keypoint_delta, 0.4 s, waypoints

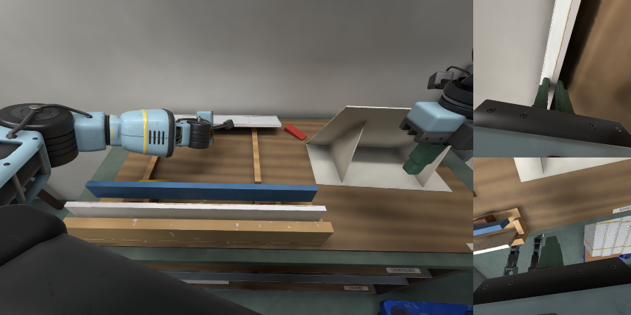R 335 275 232, 0 100 -9, 100 0 -2, 0. L -101 447 589, 3 50 87, -1 87 -50, 14. Base. Head 18 47. Camera 1321, 0 73 68, 100 0 0

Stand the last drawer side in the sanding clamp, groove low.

R500500499495501502504501501 L501419505498546452498578448 B500500500
